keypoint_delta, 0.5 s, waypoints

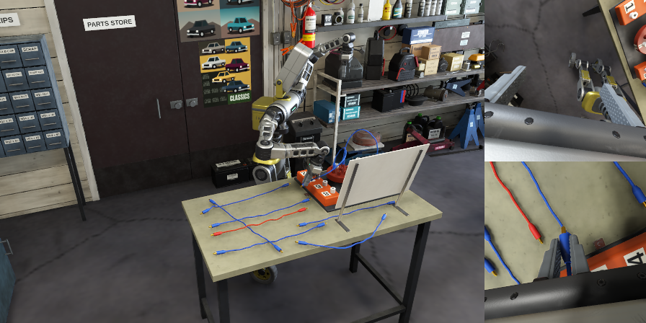R 290 1022 1756, -36 93 4, -11 -8 99, 15. L 619 631 2414, 0 100 0, -42 0 -91, 110. Base. Camera 1151, -2 45 89, 100 4 0

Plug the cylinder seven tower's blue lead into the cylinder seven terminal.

R633425514594513542590513511 L500500500 B500500500
